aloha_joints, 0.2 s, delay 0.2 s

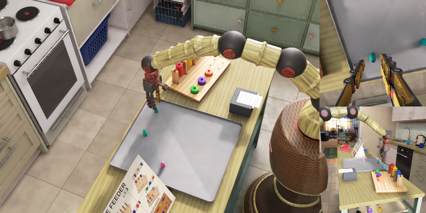R joints 17 49 21 54 0 55 15, 763 -224 80, 0 0 -100, 52 85 0, 38. Torso joints 249. Base. Camera 557 1011 1580, 9 -63 -77, -100 -6 -7
[0.298, 0.859, 0.372, 0.938, 0.000, 0.964, 0.254, 0.29, 0.249, 0.000, 0.000, 0.000]

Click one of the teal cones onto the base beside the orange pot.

[0.299, 0.899, 0.379, 0.921, 0.001, 0.936, 0.261, 0.29, 0.248, 0.000, 0.000, 0.000]
